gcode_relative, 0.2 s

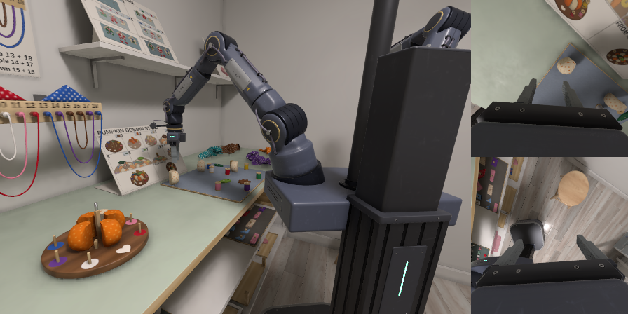R 408 -367 372, 0 0 -100, 0 -100 0, 110. L 370 575 145, -1 0 -100, 100 -1 -1, 52. Base. Camera -573 421 378, 97 -12 -23, -11 -99 3

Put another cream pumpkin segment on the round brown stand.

T1 G91 G1 X0.1 Y-0.3 Z-0.1
T2 G91 G1 X44.9 Y-19.0 Z-7.3 A0.0 B-0.1 C-0.7 S52.4
